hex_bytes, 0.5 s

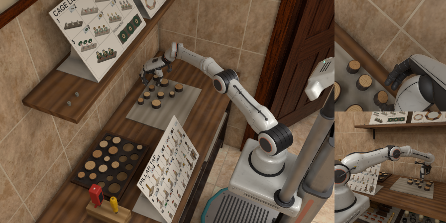R -83 1456 1562, -4 100 0, -98 -3 21, 46, tips 21 33 177, 34 100 178, 8 101 178, -14 58 93, -30 55 84. Base. Camera 1523, 1 74 67, 100 -1 0

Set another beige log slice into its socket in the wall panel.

81580C805800800800A84800800800800800800800800800800800800800800800800800800
